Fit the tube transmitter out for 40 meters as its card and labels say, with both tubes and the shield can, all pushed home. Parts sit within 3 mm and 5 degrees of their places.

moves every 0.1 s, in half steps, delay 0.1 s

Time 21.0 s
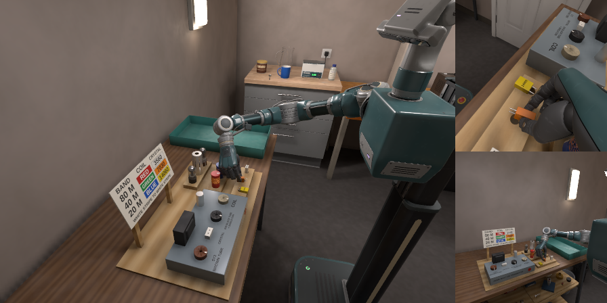C533 R509655444537593494484500401001t515534625i516557626m507543573r490540565l479539558e567609501

Rm500500497r500500497
Rm500500497r500500497l501501498
Rm500500497l500500498
Rt501508498m500500497r500500497l500500498
R502496498
R502488498m500500497r500501498l500501498
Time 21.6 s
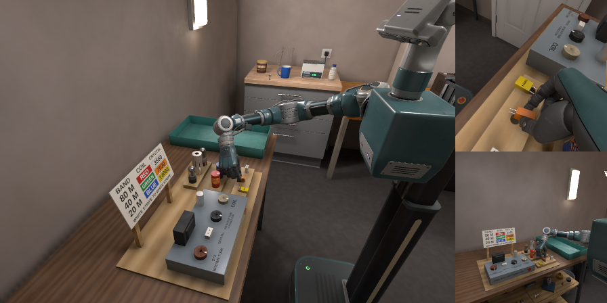C533 R509655444537593494484500401001t515534624i517557626m507543568r490540560l479540555e567609501

R500480498
R500470496
R502464496m500501499r499501499l500501499
R504458498502500504500
R504456498503500510500
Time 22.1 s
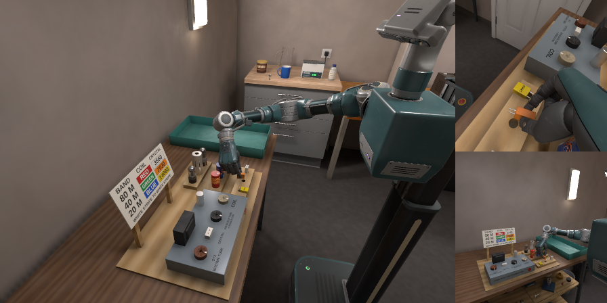C533 R509649444537593494484500401001t515534624i517557626m507544565r490541558l479541553e566607502

R506462499506504521500
R510476497509504531500
R512484497511504535500e534486538
R510488497511506535500
R510490497511506535500
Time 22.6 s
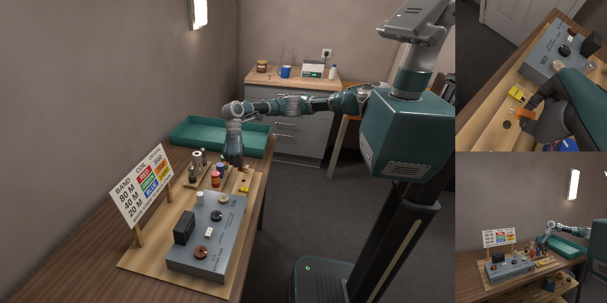C533 R510642444516599500481503402001t515534624i517557626m507544565r490542557l478541552e572603510

R515492495511504535500
R516492498511504535500
R516496498511506535500
R514500497511506535500
R514506497511504535500
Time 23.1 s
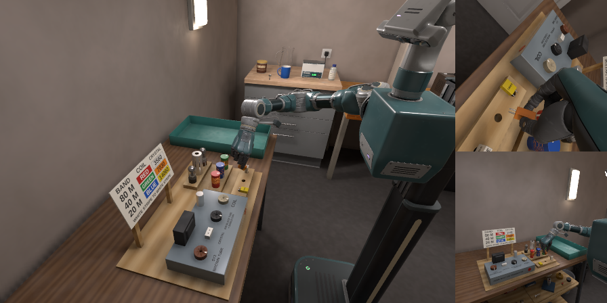C533 R512640444484598510475505403001t515534624i517557626m507544565r490542557l478541552e582602517

R514508499511504535500
R514510497511504535500
R512512497511504535500
R510512497511506535500
R508512497511506535500
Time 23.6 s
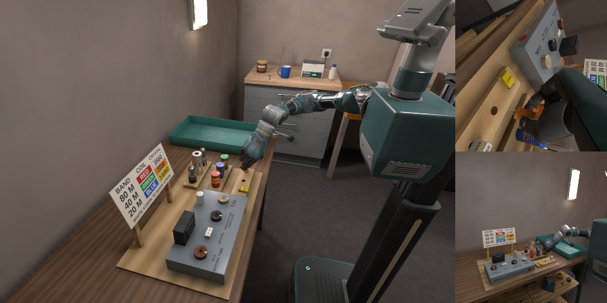C533 R514642445454587520469505405001t515534624i517557626m507544565r490542557l478541552e592604521

R508514497513504535500t502509498r500501500
R508514497512504537500
R506514497510506537500
R504514496511506535500
R504514496513504535500
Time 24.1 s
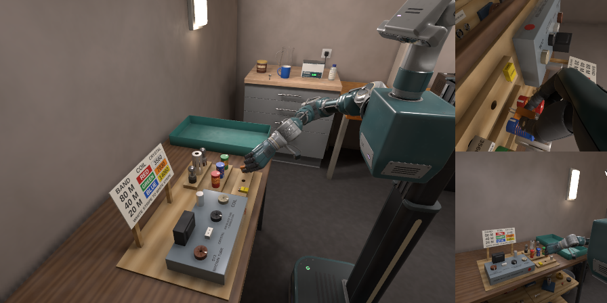C533 R515645445430565530463503407001t516534625i517557626m507544565r490542557l478541552e602614520

R504516498512504537500e542540484
R506520499511506533500e542540482
R504522498508504523500
R502518498
R500510498502500504500
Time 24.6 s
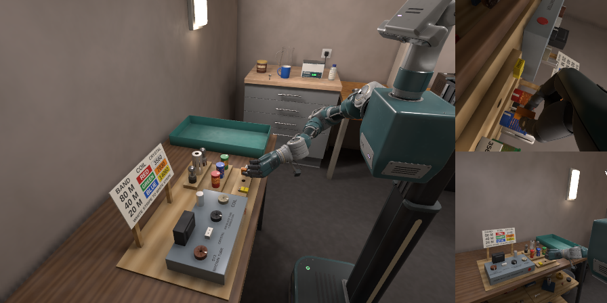C533 R516649444416540537459500409001t516534625i517557626m507544565r490542557l478541552e611624516

R500502498
hold
hold
R502502496498500500500
R503504494496498500500
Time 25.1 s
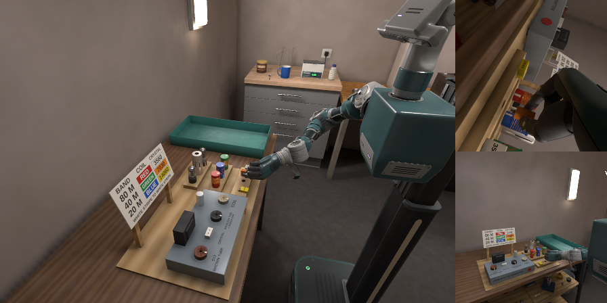C533 R516650445416538538459500409001t516534625i517557626m507544565r490542557l478541552e612625515

R503506494496498500500
R500508496
hold
hold
hold
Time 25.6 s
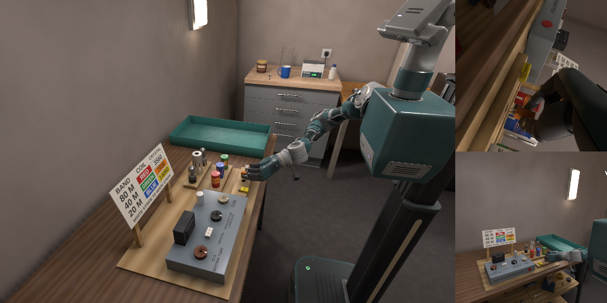C533 R516652444415540536460498408001t516534625i517557626m507544565r490542557l478541552e613626515

R502500498
R502504496
R500506496
R500508496
R502508498
R502508498
R500508498
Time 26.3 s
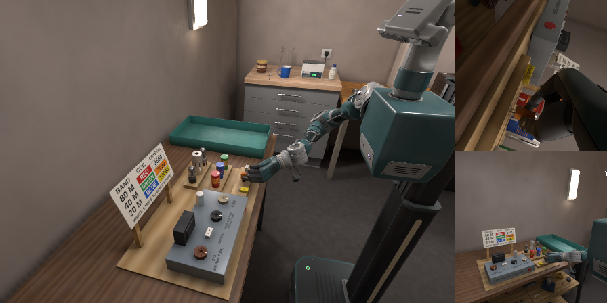C533 R516654444415540536460498408001t516534625i517557626m507544565r490542557l478541552e614627514

R500508498
R502506498
hold
hold
hold
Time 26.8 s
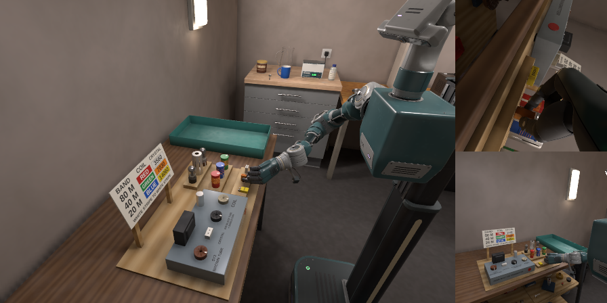C533 R516656444415540536460498408001t516534625i517557626m507544565r490542557l478541552e614628514

Rt501504499i500496499
R500500498t501500500i500499500
Rt500499500i500501500
Rt500498500i500501500
Rt500498500i500502500
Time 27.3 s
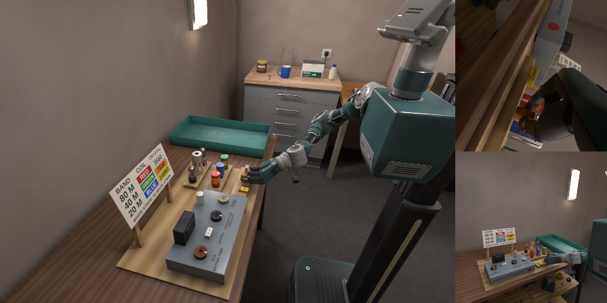C533 R516656444415539536460498408004t516533625i516558626m507545565r490542557l478541552e614628514

Rt500497500i500503500
Rt500493499i499509499m500499503r500499502l500499502
Rt500490499i499512499m500498504r500498504
Rt500493500m500498505r500497504l501497504
Rt499496500i499505500m500498504r500498504
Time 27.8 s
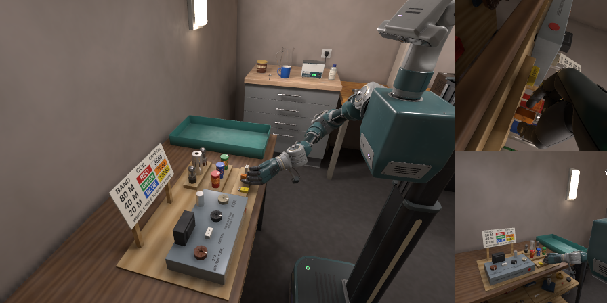C533 R516656444415540536460498408016t516525624i516568625m507543568r490541560l478540554e614628514

Rm500501505r500499503l501498503
Rl500500502
Rm500501502r500500502
Rm499501502l500500501
R502498498l500500501
R502496498r500501501
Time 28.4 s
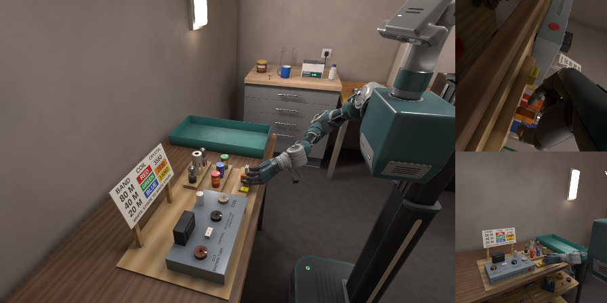C533 R516656444415539536460498408020t515523624i515571626m506543574r490539565l479538558e614628514

R502486498r500501501l500501501
R500472498r500501501
R501458492500498500500
R502444482500496500500
R504444464502494502500
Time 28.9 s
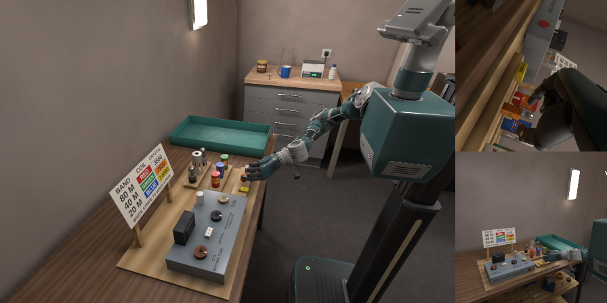C533 R516649443415540535461498408020t515523624i515571626m506544574r490540566l478539559e613626515

R504460442506492505500
R505484434505490507500
R506512442504490504500
R504530462504494504500e496520481
R502532480502496502500e503512488
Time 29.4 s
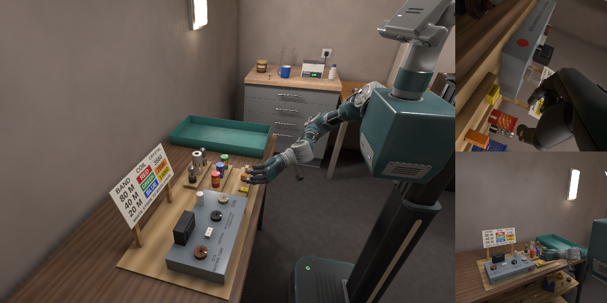C533 R516644429411535530468500405020t515523624i515571626m506544574r490540566l478539559e605630510

R501524492e507508495
Re506504499
hold
hold
R502514496
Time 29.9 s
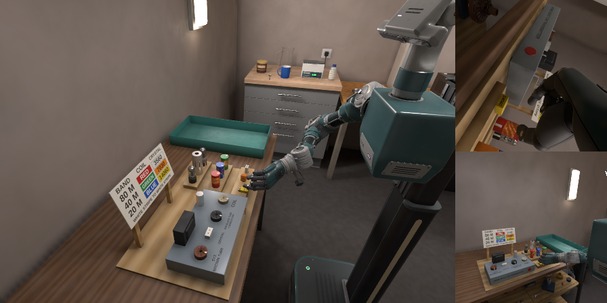C533 R516648428411535529469500405020t515523624i515571626m506544574r490540566l478539559e606632508

R502528496
R502536498
R500536498
R500532498
R500522498
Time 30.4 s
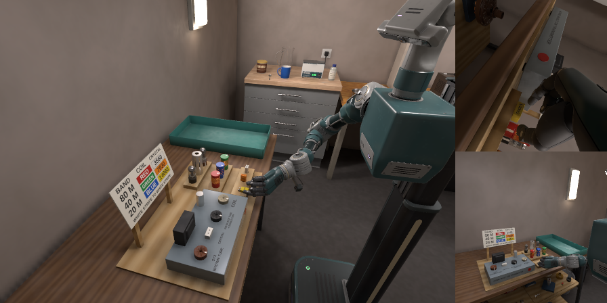C533 R517656428411535529469500405020t515523624i515571626m506544574r490540566l478539559e609634506

hold
R500502498
hold
Rt500504500i500494500
hold
Rt500504500i500494500
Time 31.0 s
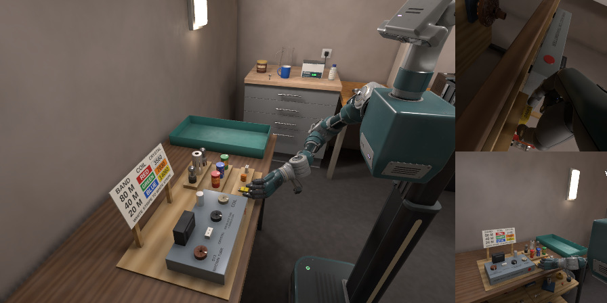C533 R516658428411535529469500405017t515524624i515569626m506544574r490540566l478539559e610635506

Rt500504500i500494500
Ri500494500
Rt500503500i500494500
Rt500501500i500497499
Rt500505499i501494498m500500498r500500499l501500499
